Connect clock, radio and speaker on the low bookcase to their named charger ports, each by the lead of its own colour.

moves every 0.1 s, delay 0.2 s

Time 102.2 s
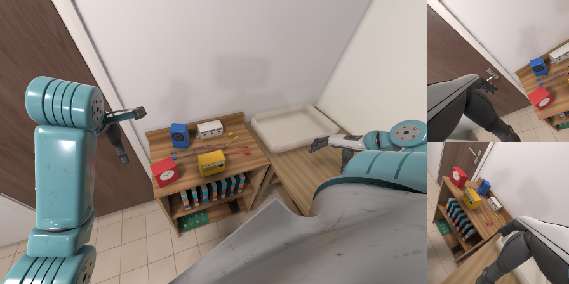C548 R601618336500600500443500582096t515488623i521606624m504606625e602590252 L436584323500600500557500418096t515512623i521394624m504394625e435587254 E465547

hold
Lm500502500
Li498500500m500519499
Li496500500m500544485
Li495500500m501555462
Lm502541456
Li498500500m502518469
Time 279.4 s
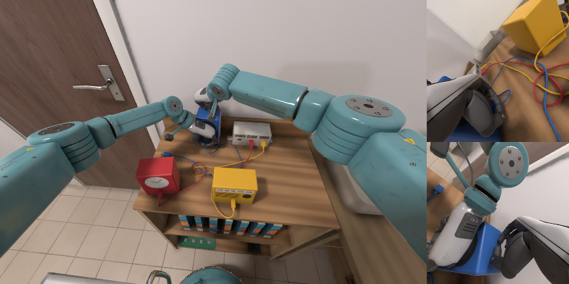C549 R496600376522593531423497564000t517538604i518561605m507544564e557548298 L493630358506600507400506502000t518462606i519448608m506455563e425567304 E506549

hold
R499519495 L500498507
R499517496 L500498505
R500515498 L500499503
R501513498t501500500i501496501 L500500502
Ri500497501 L500500502501500500500
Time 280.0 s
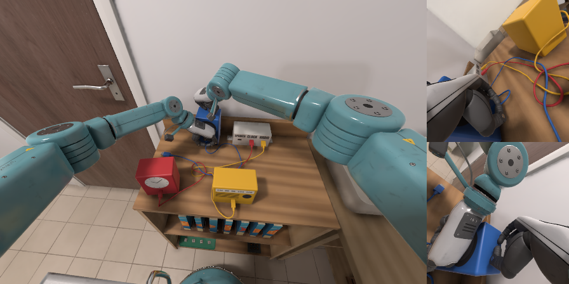C549 R496600376522593530423498564000t517538604i519560605m507545563e556548298 L493630358507600507400507501000t518461606i519448608m506455563e424567303 E506549

R501513497t500499501
Rt500498502i500499502m500500501
Rt500497502m500499503
Rt500496502i500500502m500499504
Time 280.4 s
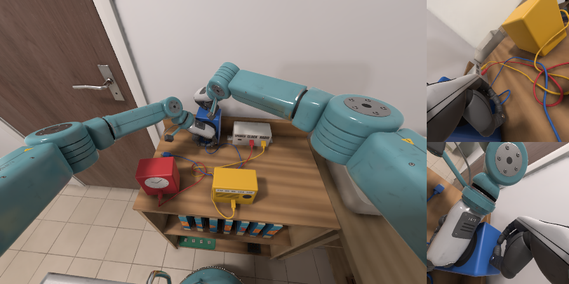C549 R496600376523593530423498564000t518538604i519559605m507545563e556548298 L493630357507599508400507502000t517461606i519448608m506455563e424567303 E506549

Rm500499504
Rm500500504
Ri500500502m500500504
hold
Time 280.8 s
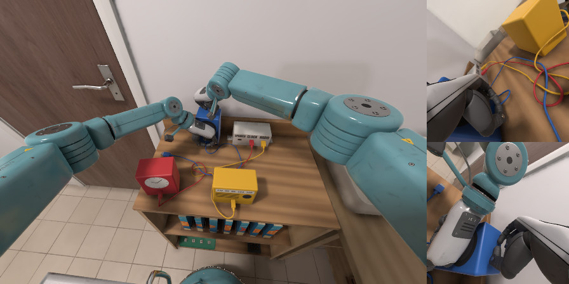C549 R496600376523593530423498564000t517537604i518560605m507544568e556548298 L493630357507599508400507502000t517461606i519448608m506455563e424567303 E506549

hold
R500507498 L500500501t503480487i504519485m500500501
R500501500 Lt502490494i502508492m500501505
R500496500 Lt500502500i499495498m500503508
R500491500 L500500500t500508502i498490499m500501506
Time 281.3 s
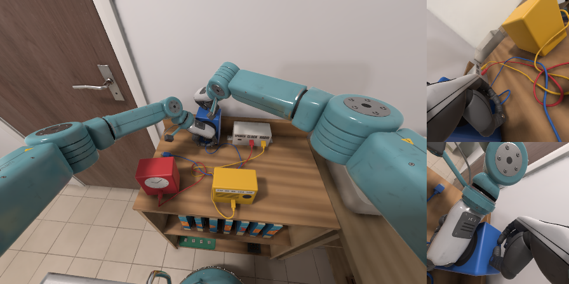C549 R496600376523593529423499564001t517536605i518560606m507544571e555547298 L493630357507599508400507501000t517461606i519448608m506455563e424567303 E506549

R500486500t500498501i500501501m499500504 Lt501509503i499490500
R500486500 L500500499t500507501m500500502
R500491501m500500502 Lt500502499i500498500m500500502
Rm500500501 Lm500500504
